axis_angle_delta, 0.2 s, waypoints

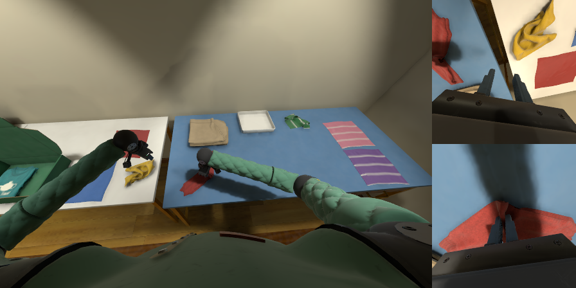R 554 28 823, 1 -1 -100, -90 43 -1, 8. L 585 341 1011, 26 0 -97, 47 88 13, 39. Base. Camera 136 -1 1667, 61 -4 -79, -6 -100 0

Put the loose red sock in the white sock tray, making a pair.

right position: 0.0 0.0 3.6; rotation: 0.23 -0.97 0.00 1.5; gripper: 0.9
left position: 0.0 0.0 0.0
base: 0.0 0.0 0.0
